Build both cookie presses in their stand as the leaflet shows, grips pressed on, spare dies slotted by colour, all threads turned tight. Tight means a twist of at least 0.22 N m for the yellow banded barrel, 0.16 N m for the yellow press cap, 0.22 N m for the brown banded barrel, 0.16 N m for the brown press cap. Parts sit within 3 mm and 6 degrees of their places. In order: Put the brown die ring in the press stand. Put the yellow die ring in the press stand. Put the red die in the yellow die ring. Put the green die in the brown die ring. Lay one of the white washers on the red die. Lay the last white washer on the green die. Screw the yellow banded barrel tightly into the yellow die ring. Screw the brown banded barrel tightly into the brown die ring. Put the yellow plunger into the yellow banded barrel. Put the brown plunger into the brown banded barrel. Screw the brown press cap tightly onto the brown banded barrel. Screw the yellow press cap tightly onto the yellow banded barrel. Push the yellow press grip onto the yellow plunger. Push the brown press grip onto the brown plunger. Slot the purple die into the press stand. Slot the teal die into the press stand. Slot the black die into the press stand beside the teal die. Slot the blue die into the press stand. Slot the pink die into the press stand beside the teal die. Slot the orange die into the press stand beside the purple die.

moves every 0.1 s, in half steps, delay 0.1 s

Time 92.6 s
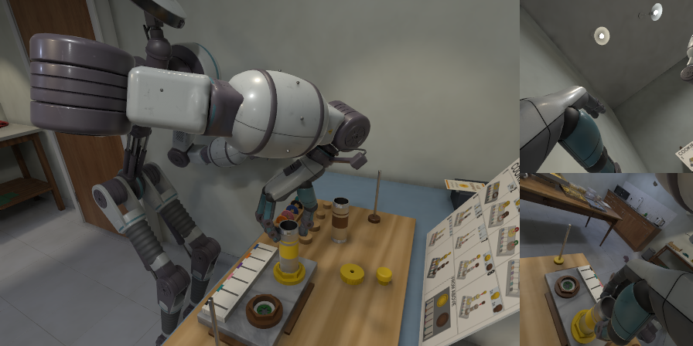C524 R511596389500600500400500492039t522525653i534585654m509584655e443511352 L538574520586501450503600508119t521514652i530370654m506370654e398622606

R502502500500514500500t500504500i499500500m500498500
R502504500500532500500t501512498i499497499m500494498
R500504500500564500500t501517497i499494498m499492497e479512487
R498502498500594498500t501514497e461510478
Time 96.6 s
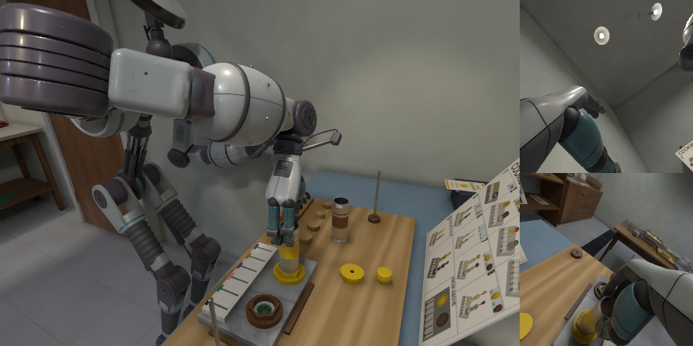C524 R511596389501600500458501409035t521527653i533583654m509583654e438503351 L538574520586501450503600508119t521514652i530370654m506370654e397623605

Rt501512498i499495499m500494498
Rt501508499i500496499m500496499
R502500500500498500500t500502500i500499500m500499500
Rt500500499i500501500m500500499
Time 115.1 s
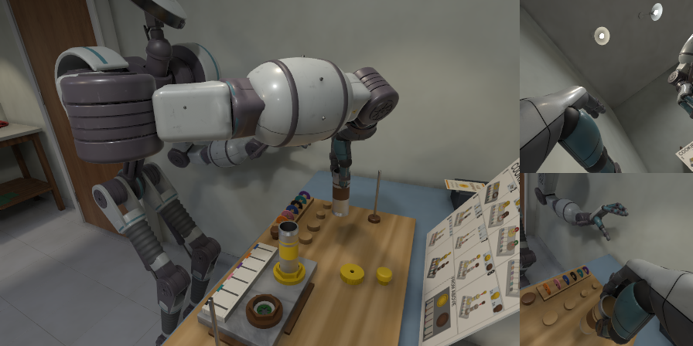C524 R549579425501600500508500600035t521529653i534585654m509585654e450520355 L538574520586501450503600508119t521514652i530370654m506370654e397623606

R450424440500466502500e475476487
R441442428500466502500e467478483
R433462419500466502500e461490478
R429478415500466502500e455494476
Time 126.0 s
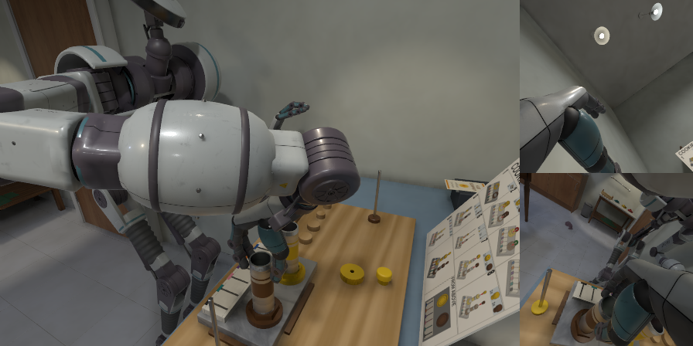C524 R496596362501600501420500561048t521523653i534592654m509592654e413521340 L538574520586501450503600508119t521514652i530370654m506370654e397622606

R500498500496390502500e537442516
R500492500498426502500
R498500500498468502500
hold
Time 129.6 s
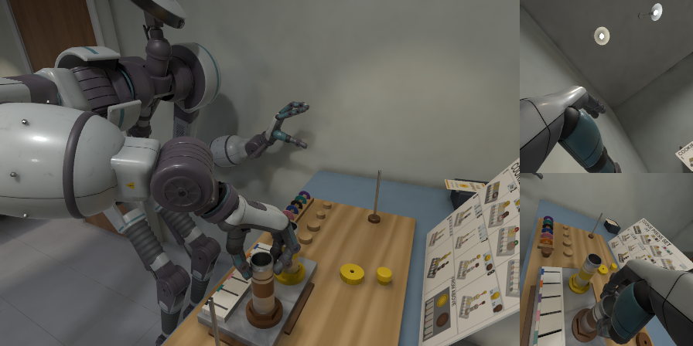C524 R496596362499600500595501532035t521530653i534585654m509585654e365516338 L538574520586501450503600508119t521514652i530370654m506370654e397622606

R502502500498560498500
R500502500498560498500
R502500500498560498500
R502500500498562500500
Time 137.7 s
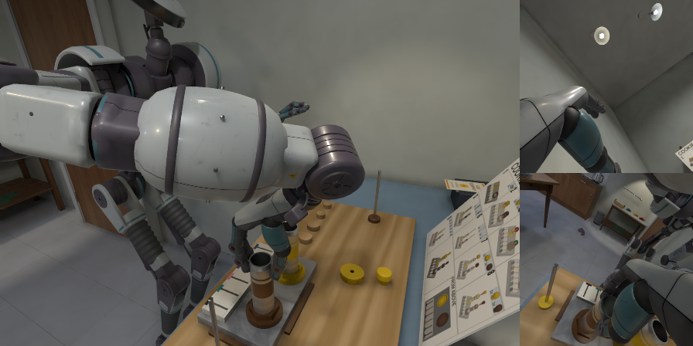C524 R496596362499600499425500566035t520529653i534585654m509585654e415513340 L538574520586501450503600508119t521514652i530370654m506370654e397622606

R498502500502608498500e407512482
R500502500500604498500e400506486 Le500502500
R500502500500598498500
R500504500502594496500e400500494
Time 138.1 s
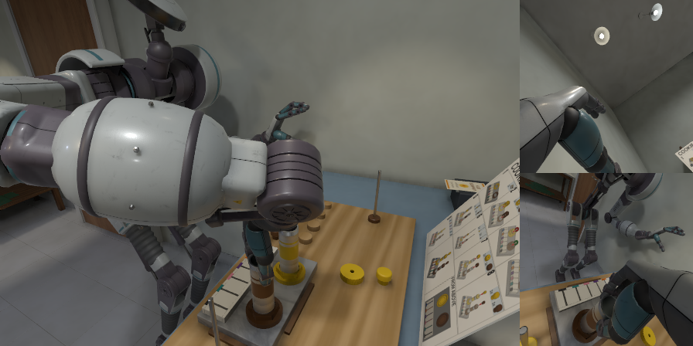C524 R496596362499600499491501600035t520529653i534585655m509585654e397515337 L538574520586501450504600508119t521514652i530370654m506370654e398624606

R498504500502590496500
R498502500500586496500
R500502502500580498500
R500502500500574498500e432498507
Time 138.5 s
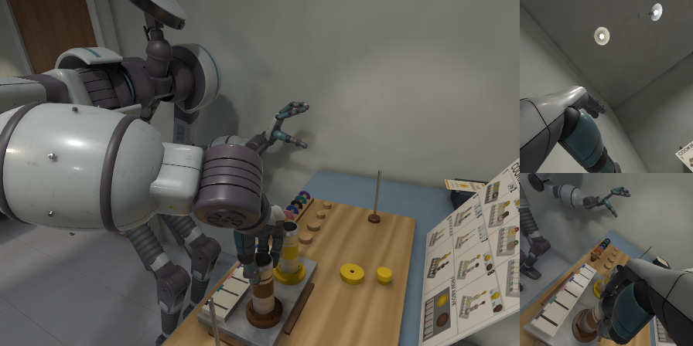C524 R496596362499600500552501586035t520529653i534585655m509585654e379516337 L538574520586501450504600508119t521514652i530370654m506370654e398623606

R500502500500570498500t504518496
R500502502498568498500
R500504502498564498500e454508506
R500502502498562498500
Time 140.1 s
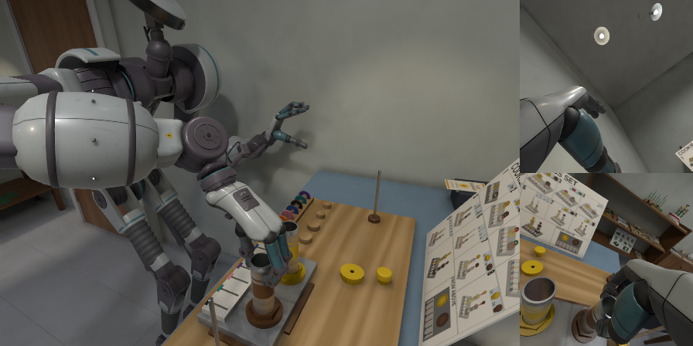C524 R496596362501600501565500424035t521529653i534585655m509584654e375514337 L538574520586501450503600508119t521514652i530370654m506370654e398624606

R502500502498592502500
R502500502498596502500e624474511
R502500502498602502500e621482515
R502500500498604504500e613490519
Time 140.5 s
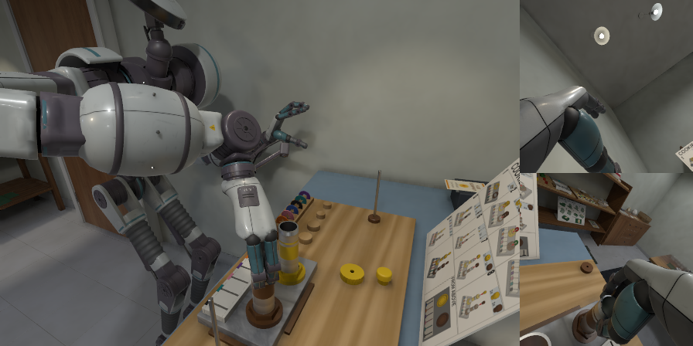C524 R496596362501600501506501400035t521529653i534585655m509585654e396511337 L538574520586501450503600508119t521514652i530370654m506370654e398623606

R502500502498574504500
hold
hold
hold
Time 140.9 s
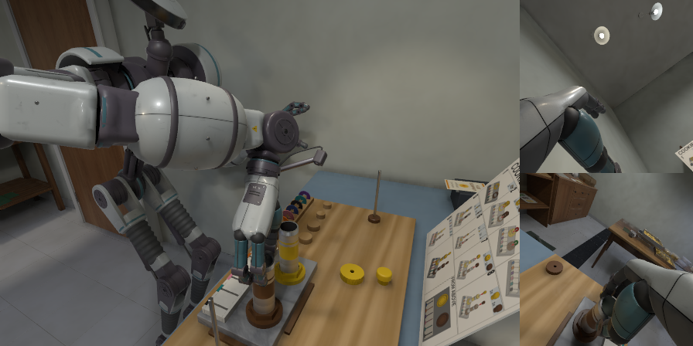C524 R496596362501600500456501410035t521529653i534585655m509585654e411510340 L538574520586501450503600508119t521514652i530370654m506370654e398623606

hold
Rt502511498i499493499m500496499
Rt500502500i500499500m500499500
R500500500500498500500t500499500i500501500m500501500
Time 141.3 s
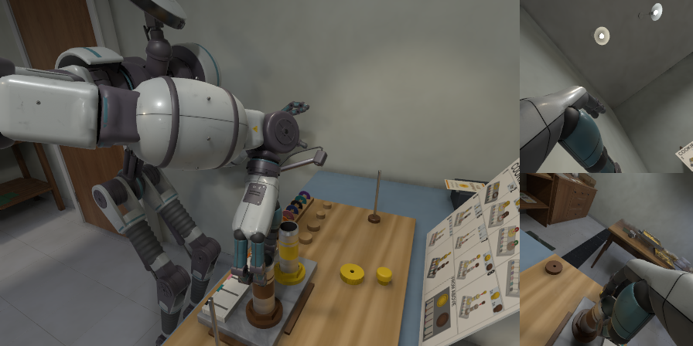C524 R496596362500600500456500410036t521529653i534585655m509585654e411510340 L538574520586501450503600508119t521514652i530370654m506370654e398623606

hold
Rt500499500i500501500m500501500
R500500498500494500500i500501500m500501500
R500500498500456500500t500496500i500504500m500504500
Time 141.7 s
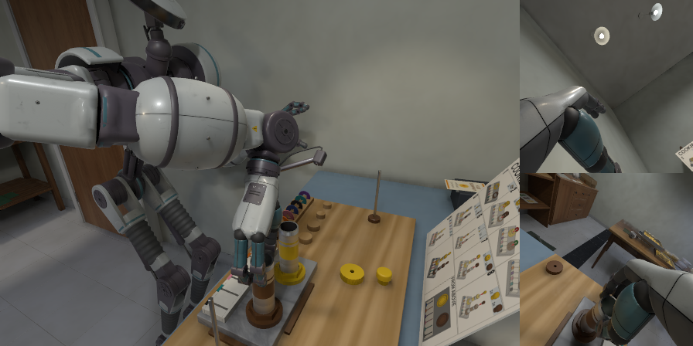C524 R496596362500600500458500409040t521527653i534587655m509586655e411510340 L538574520586501450503600508119t521514652i530370654m506370654e398623606

R500500500500416500500t500495500i500506500m500507500e422494487
R496500500500392500500i500504500
R496500500502388500500t500499500m500503500e376504489
R498500500502388498500
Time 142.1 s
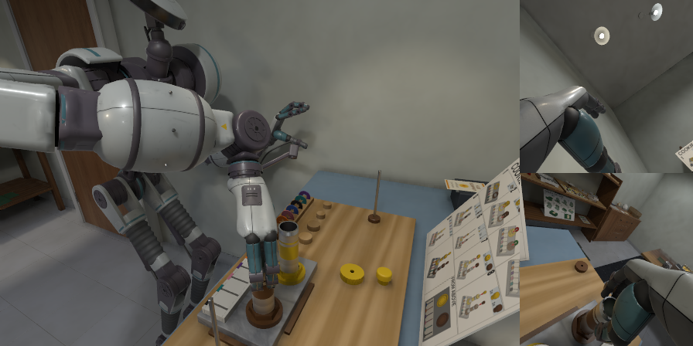C524 R496596362499600500514500401050t521522653i534592655m509593655e399510338 L538574520586501450503600508119t521514652i530370654m506370654e398623606

R502500500502388498500t501501500m500499500e362524498
R498502502502396498500
R498498500502404498500e400520508 Le498500500
R500500500502414496500
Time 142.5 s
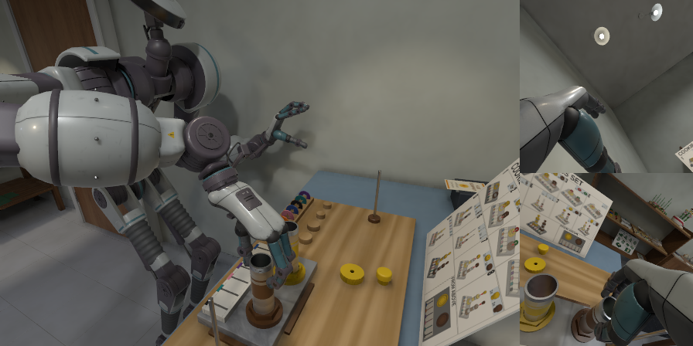C524 R496596362498600499578501437049t521523653i534592655m509592655e374513337 L538574520586501449503600508119t521514652i530370654m506370654e398622606

R502498500502424496500
R500500500504430498500e466504507
R500500498504434500500 Le498502498
R500500498502436500500e492496502
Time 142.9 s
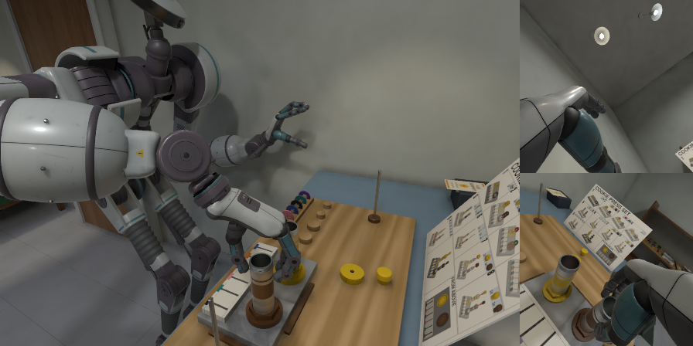C524 R496596362499600499599501486049t522523653i534592655m509592655e363515339 L538573520586501450504600508119t521514652i530370654m506370654e398622606

R500504500502438500500
R502496500502440498500
R500502502504438500500
R500500500504436500500
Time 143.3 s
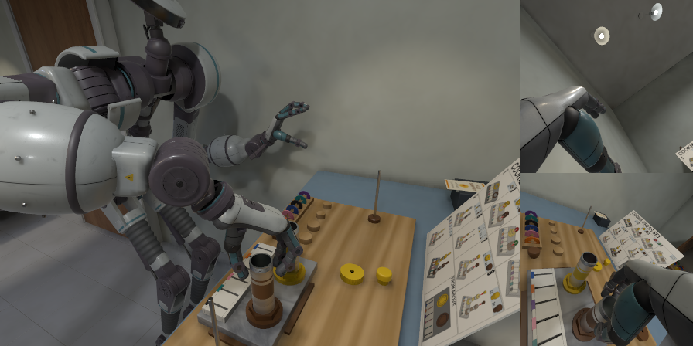C524 R496597362500600499596501529049t522523653i534592655m509592655e363515339 L538574520586501450503600508119t521514652i530370654m506370654e397622606

R502498500502434500500
R502498502502430500500
R502500502502418502500e570502491
R502500502502408502500
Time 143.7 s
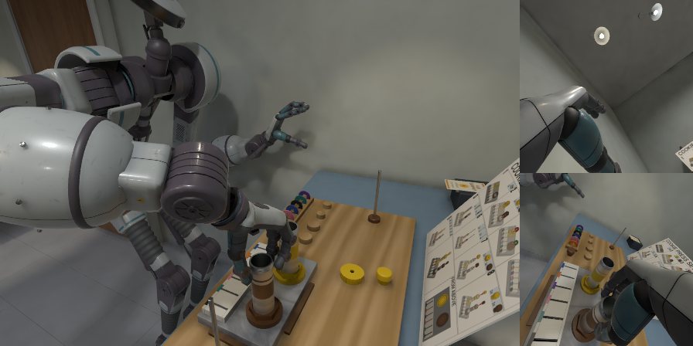C524 R496596362501600500571500570049t522523653i534592655m509592655e370517337 L538574520586501450503600508119t521514652i530370654m506370654e397622606

R502500500502398502500e606498494
R502498500502392502500
R502500502500388504500e622496505
R502498502498388504500e616490511
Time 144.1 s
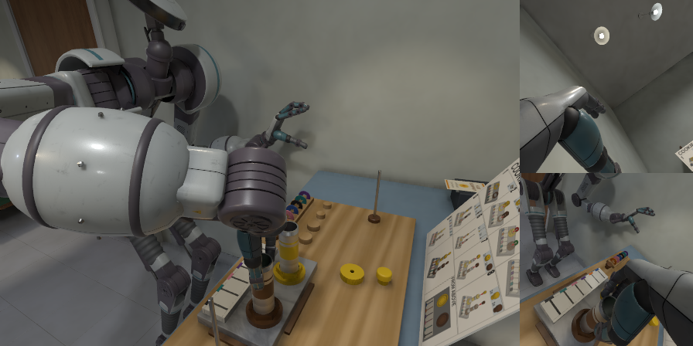C524 R496596362502600501506499600049t522523653i534592655m509592655e388517336 L538574520586501450503600508119t521514652i530370654m506370654e398624606

R500500502498388504500e613484517
R500500500500388504500 Le500496502
R502498500498388504500e589486520
R500504500498388504500
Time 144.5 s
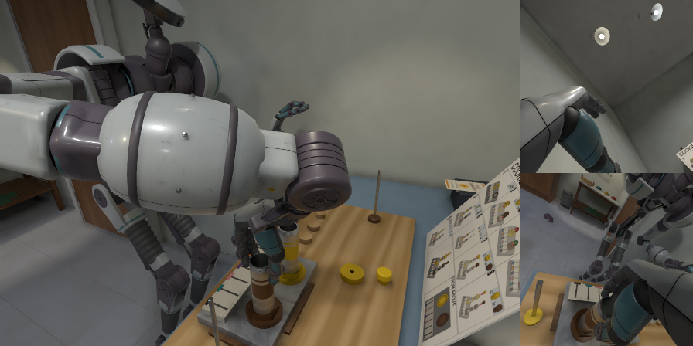C524 R496596362502600501434500575049t522523653i534592655m509592655e409515339 L538574520586501450503600508119t521514652i530370654m506370654e397622606

R502492500496386502500e559476518
R500500500496390502500e539480514
R500498500496424502500
R500498500498466502500
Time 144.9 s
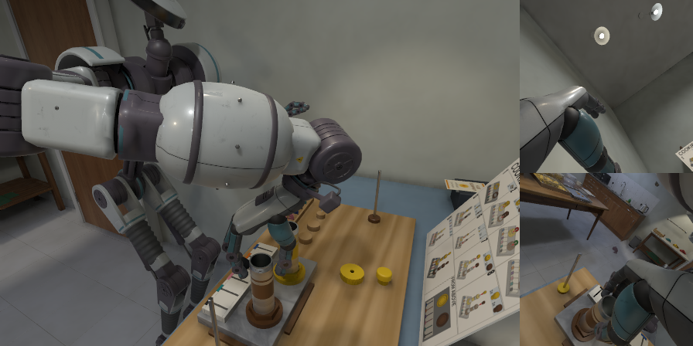C524 R496596362501600501400501507049t522523653i534592655m509592655e420513342 L538574520586501450503600508119t521514652i530370654m506370654e398623606

R500498498498492502500
hold
Rt500501500i500498500m500499500
Rt500504500i500494500m500495500
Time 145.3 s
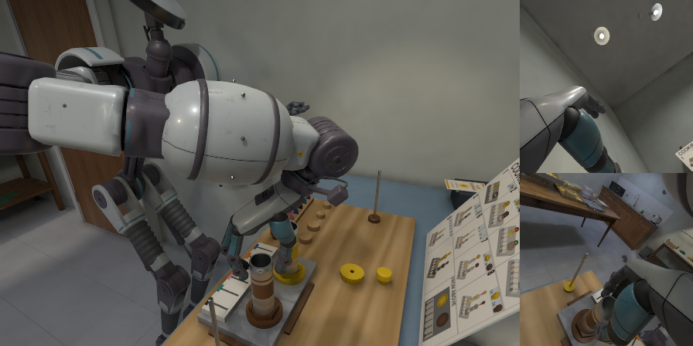C524 R496596362500600500400500500049t522523653i534592655m509592655e421512342 L538574520586501450503600508119t521514652i530370654m506370654e398623606

R500500500500502500500t500505500i500494500
Ri500493500m500495500
R500500500500502500500t500504500i500493500m500495500
Rt500499500i500499499m500495500
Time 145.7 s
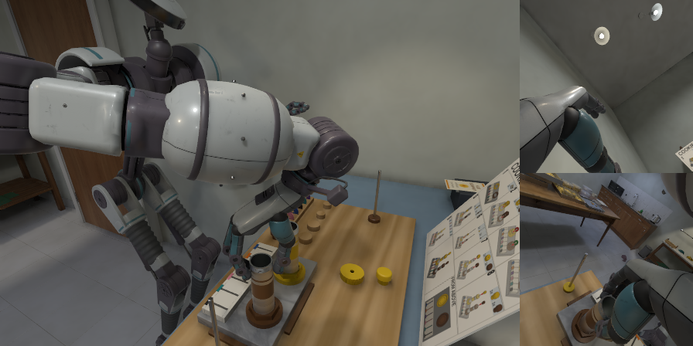C524 R496596362500600500400500501039t522527653i534586655m509587655e422512342 L538574520586501450503600508119t521514652i530370654m506370654e398623606

Rm500495500
Rt500507499i499494499m500498499
Rt501515498i499491499m500497498
R500502500500512500500t501514498
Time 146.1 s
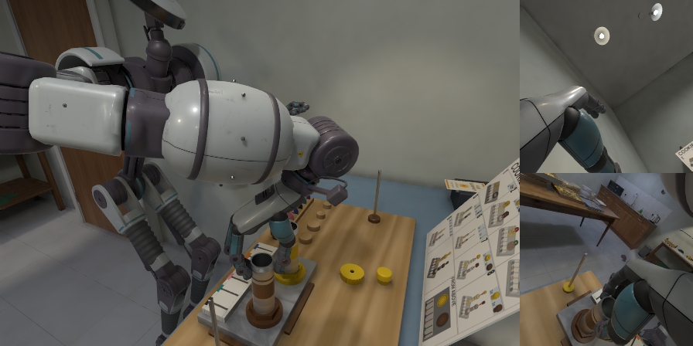C524 R496596362500600500400500501037t521526653i534584655m509584655e422512342 L538574520586501450503600508119t521514652i530370654m506370654e398623606

R500504500500530500500t501514497i499491498m500495498
R500506500500562500500e488508496
R500504500500592500500t502515497i498490498m500494498
R500504500500610498500t503517497i498489498m500493498e455512486
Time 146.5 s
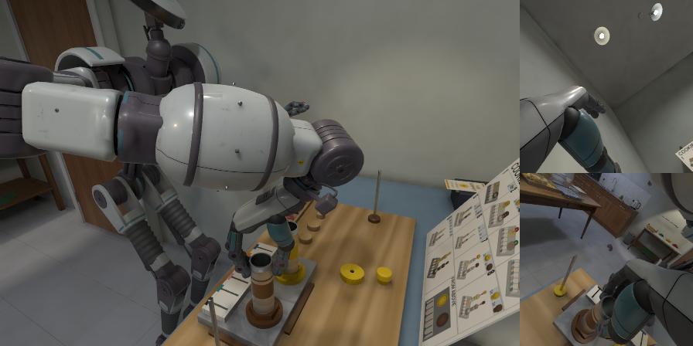C524 R496596362500600500405500531035t520528653i535584655m509584654e420513342 L538574520586501450503600508119t521514652i530370654m506370654e398623606

R500506500500614498500t503519496i498488497m500492498 Le500502498
R500504500500614498500e419514481
R498506500502612498500e407512482
R500504500502608498500i498489497 Le500500500
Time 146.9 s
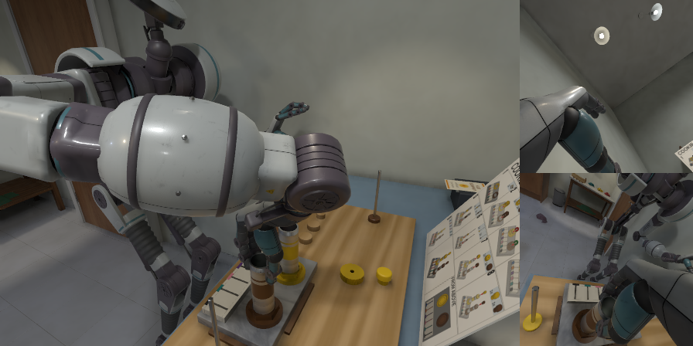C524 R496596362499600499455501590035t520528653i534583655m509583654e409516339 L538574520586501450503600508119t521514652i530370654m506370654e397623606

R500504498502604498500e396508488
R498506500502598498500 Le500508500
R500504500500594496500
R500504500500588496500t505519496
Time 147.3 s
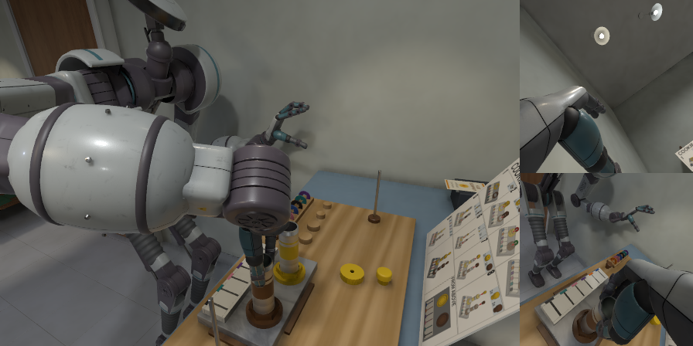C524 R496596362499600500525501597035t520528653i534583655m509583654e390517336 L538573520586501450504600508119t521514652i530370654m506370654e398624606

R498506500500584498500
R500504498500578498500
R500504500500574496500e434496507 Le500500498
R498504500498570496500
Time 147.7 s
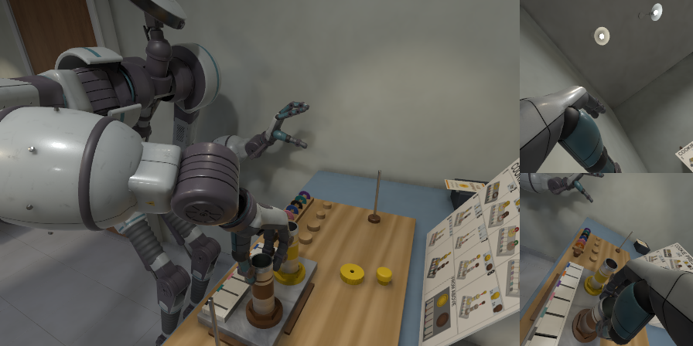C524 R496596362499600500574501567035t521528653i534583655m509583654e373517337 L538574520586501450503600508119t521514652i530370654m506370654e398623606

R498504500498566498500
R498504500500564498500
R500504500500562498500
R500504500498562498500e480510503
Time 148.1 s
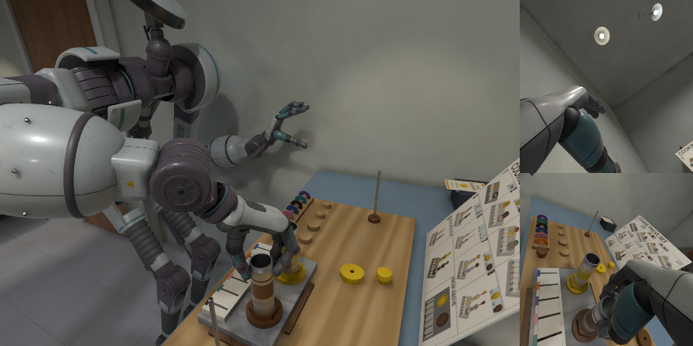C524 R496596362500600501596500527035t521528653i534583655m509583654e364516338 L538574520586501450503600508119t521514652i530370654m506370654e398623606

R500504500498562500500t505520496m499494498
R498504500498562500500
R500502500498564500500
R500502500498566500500
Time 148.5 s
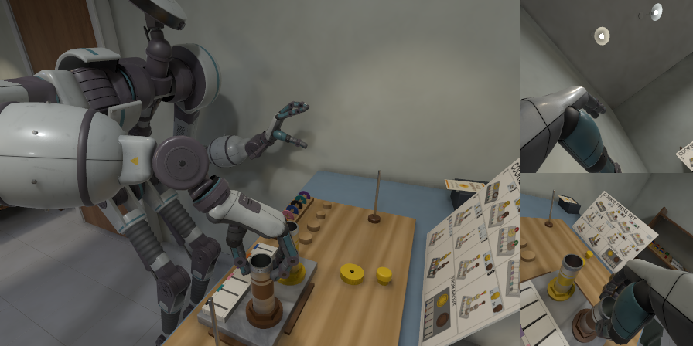C524 R496596362500600501599500484035t521528653i534583655m508583654e361517339 L538574520586501450504600508119t521514652i530370654m506370654e398623606

R500502502498568500500
R500502502498570500500e548490492
R502502502498574500500
R502502500498580500500
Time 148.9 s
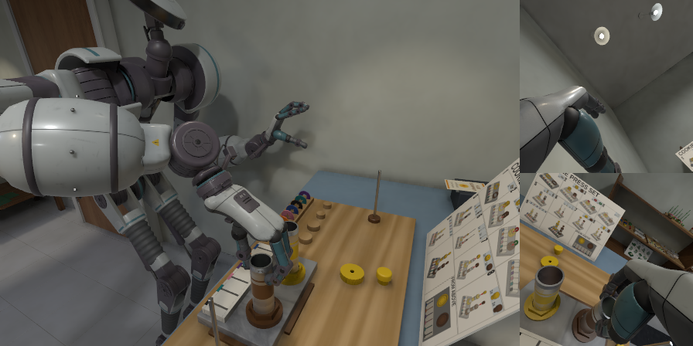C524 R496596362500600501580501440035t522528653i534583655m508583654e367517338 L538573520586501450504600508119t521514652i530370654m506370654e398623606

R502502500498582500500e594484494
R502502502496558502500
R502502502496526502500
hold
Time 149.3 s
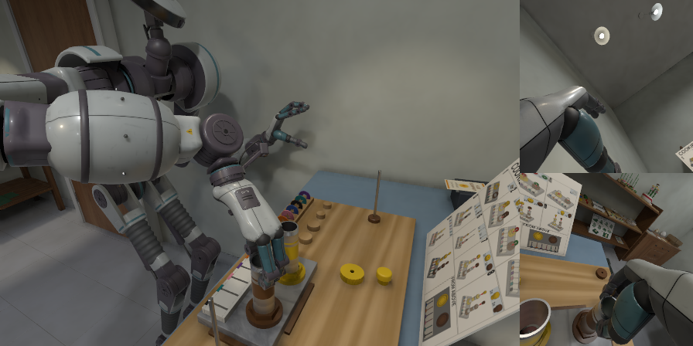C524 R496597362501600501545500411035t520528653i534583655m508584654e382514337 L538574520586501450503600508119t521514652i530370654m506370654e397622606

hold
R500502500500522502500
R500502500500544500500t507524494i498485496m500491497
R502502500500558500500t507526493m500490496e572492503
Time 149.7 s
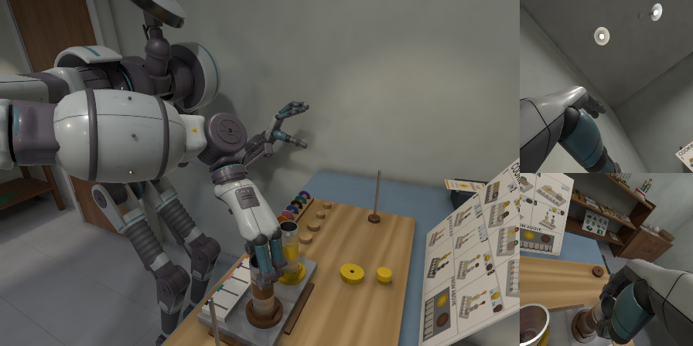C524 R496597362500600501536500407035t520529653i534583655m508584654e385514337 L538573520586501450504600508119t521514652i530370654m506370654e397622606

R502500500498560502500
R502500500498562502500t509526493
R500500500500560502500e566498507
R500500500500542502500
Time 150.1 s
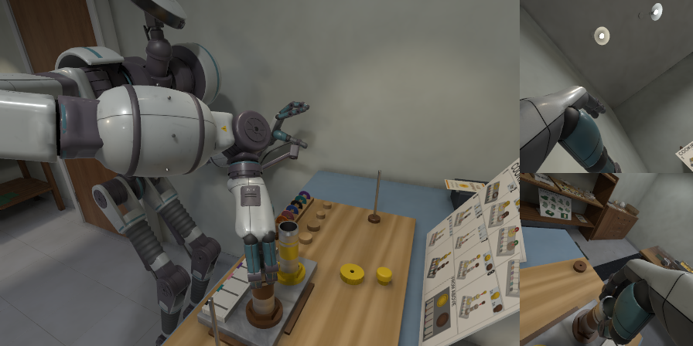C524 R496597362501600500495500400034t517529653i535582655m509585654e398514337 L538574520586501450503600508119t521514652i530370654m506370654e397623606

Rt513525494i496486496m499487496
hold
hold
R498500500500502500500t511519496i497490497m499490497
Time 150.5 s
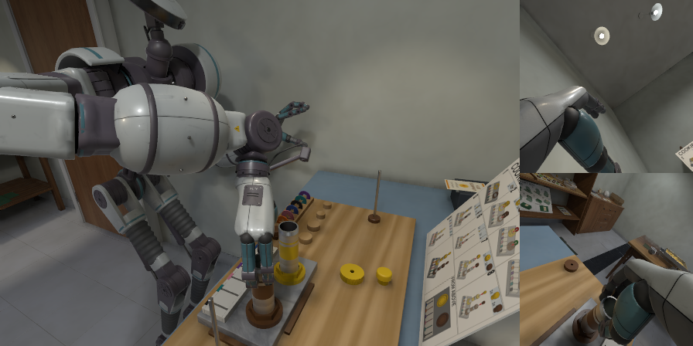C524 R496597362500600500484500401034t516529653i535581655m509586655e403513338 L538574520586501450503600508119t521514652i530370654m506370654e398623606

R498500500500500500500t504507499i499496499m500497499
Rt500499500i501500500m501500500
Ri500501500m500501500
Ri500501500m500501500
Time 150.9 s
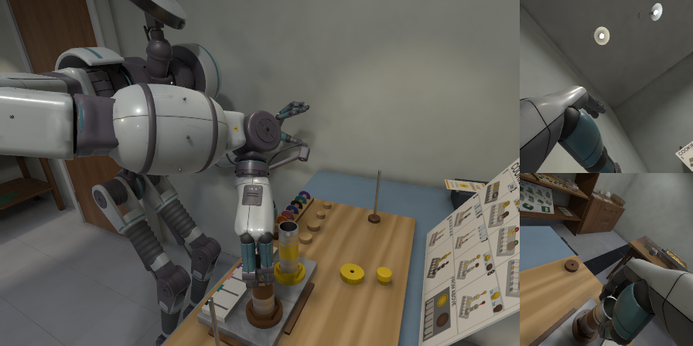C524 R496597362500600500485500401037t516527653i535582655m510587655e403513338 L538574520586501450503600508119t521514652i530370654m506370654e398623606

Rt501500500
Rt500498500i500503500m500503500
Rt502494500i499509500m500506500
Rt504494500i499511499
Rt504498500i499506499m500502499
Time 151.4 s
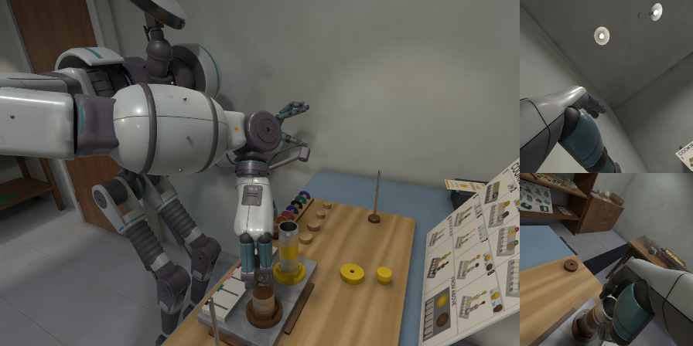C524 R496597362500600500484500401043t516525653i535587655m509590655e403513338 L538574520586501450503600508119t521514652i530370654m506370654e398623606

R500492500i499501500
R500470500t502502501
R500448500
R500438500t501501500e492470504
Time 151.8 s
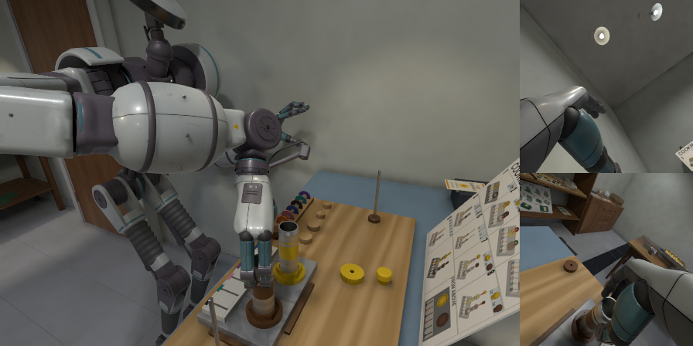C524 R496594362500600500484500401049t520523653i534593655m509592654e403513338 L538574520586501450503600508119t521514652i530370654m506370654e398623606

R500448500
R500470500
hold
hold
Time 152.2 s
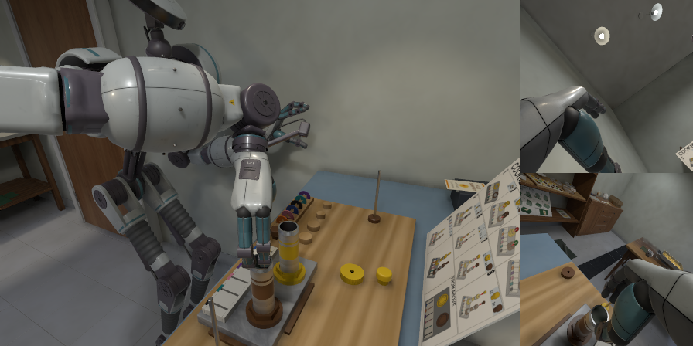C524 R496584362500600500484500401048t521524653i534593655m509592654e401508338 L538574520586501450503600508119t521514652i530370654m506370654e398623606

hold
hold
Rt500494501i498507501m499492497
Rt500482502i495520502m498478482
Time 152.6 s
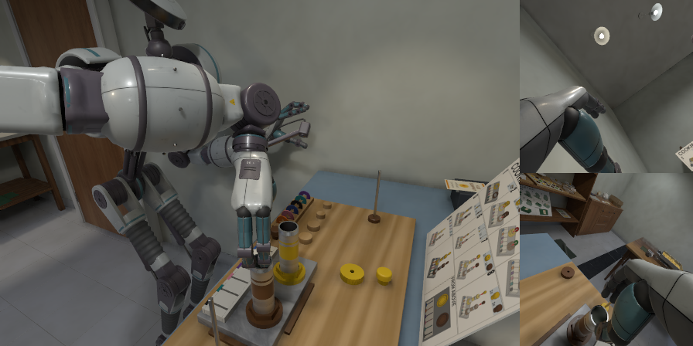C524 R496584362500600500484500401048t521524653i533593655m509592654e401508338 L538574520586501450503600508119t521514652i530370654m506370654e398623606

Rt500470501i491530500m498465459
R500500500t501470498i491527497m500472451
Rt501480497i493516496m501487461
Rm501497484
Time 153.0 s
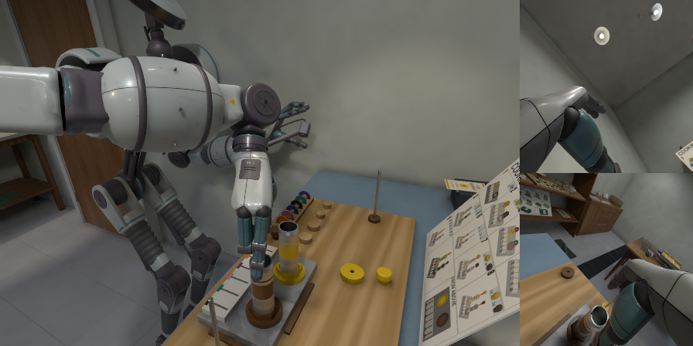C524 R496584362500600500484500401078t521492653i524626654m508555606e401508338 L538574520586501450503600508119t521514652i530370654m506370654e398623606

Rm501499493
Rm500500496
R498496498500498500500t500502501i500497501
R492486490500490500500t500506501i500494501
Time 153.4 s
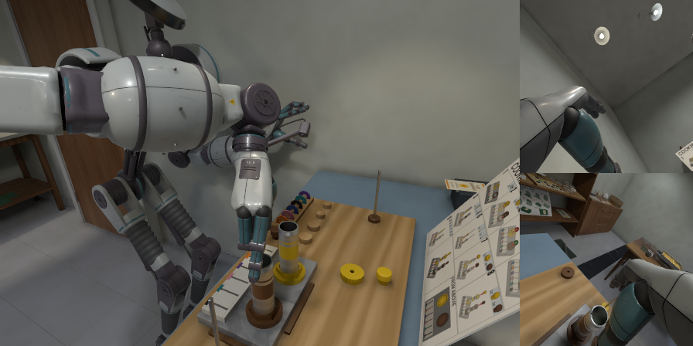C524 R496584362500600500484500401085t522487652i522629653m508554594e401508338 L538574520586501450503600508119t521514652i530370654m506370654e398623606

R485476479498480500500t500509501i500491501
R473474467498472500500t500511501i500490501
R466478459498466500500t499511500i499490500
R462484454498464500500t499507500i499490500e398510498
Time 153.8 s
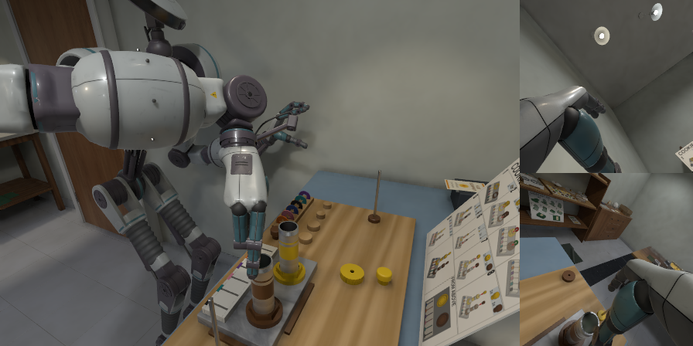C524 R492580357500600499499499400069t522496653i522617655m508554593e392508338 L538574520586501450503600508119t521514652i530370654m506370654e398623606

R464488456496466500500i500490500
R468490459496468498500t500501498i500490500
R468492461498470498500t500505500i500489500
R466490457498468498500t500509500i500489500
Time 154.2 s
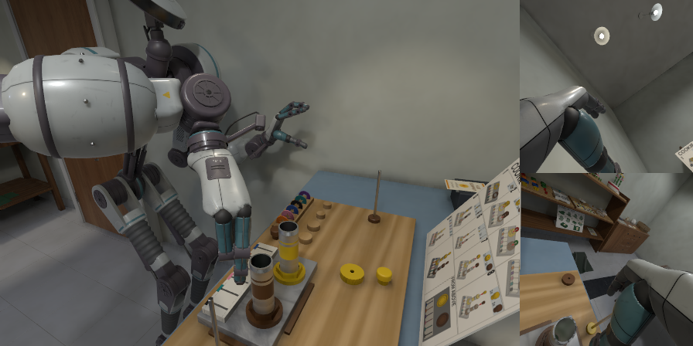C524 R485578348500600497523497403056t521503653i521604655m508554593e373511338 L538574520586501450503600508119t521514652i530370654m506370654e398623606

R464494454498466498500t500511500i501489500
R462500454498466498500t500511500i501489500
R468508461498470498500t500511500i501489500
R481522475500480498500t500511500i501489500
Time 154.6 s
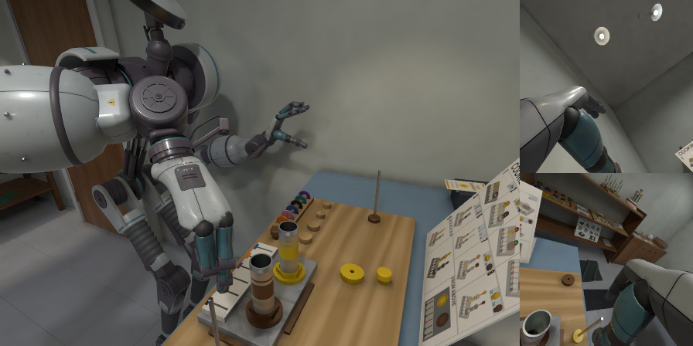C524 R478577339502600495545495411037t521515653i522590655m508554593e354518341 L538574520586501449504600508119t521514652i530370654m506370654e398623606

R492528490500490500500t500510500i500495500
R500520498t500510500i500495500
Rt500510500
Rt501500500
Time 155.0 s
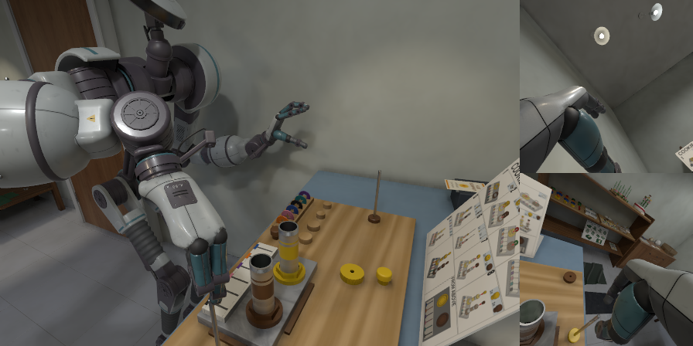C524 R476581337502600495552495414020t521528653i523582655m508554593e347521342 L538574520586501450503600508119t521514652i530370654m506370654e398623606

Rt501507499i502491498m500500498
Rt500502500i500499500m501500500
Rt500505500i500502500m500500501
Rt500503500i499500500m500500501
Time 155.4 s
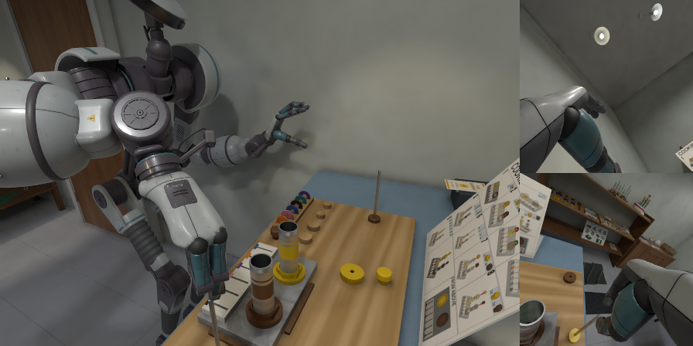C524 R476581337502600495551495414012t522533653i524577654m509554592e347521342 L538574520586501450503600508119t521514652i530370654m506370654e398623606

Rt501512497i502489497m500500497
Rt500501500i500501500m500500499
Rt499498501i499505501m500500501
hold
